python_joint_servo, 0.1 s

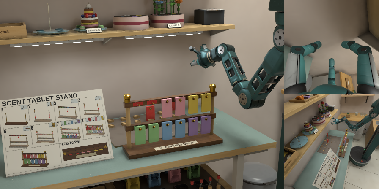R joints -9 30 108 20 -75 61, 704 92 318, 97 -15 -17, -6 -90 44, 64, tips 0 -41 153, 34 20 152, -35 20 153. Torso joints 644. Base. Camera -1040 785 667, 94 -20 -28, -21 -98 -3
arm.servo_j([-0.158, 0.516, 1.892, 0.353, -1.308, 1.068])
arm.gripper.move(0.064)
arm.move_thumb(0.000, -0.041, 0.153)
arm.move_index(0.034, 0.020, 0.152)
arm.move_middle(-0.035, 0.020, 0.153)
torso.move(0.644)
base.move(0.000, 0.000, 0.000)

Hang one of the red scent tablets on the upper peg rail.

arm.servo_j([-0.166, 0.522, 1.841, 0.372, -1.291, 1.048])
arm.move_index(0.034, 0.019, 0.152)
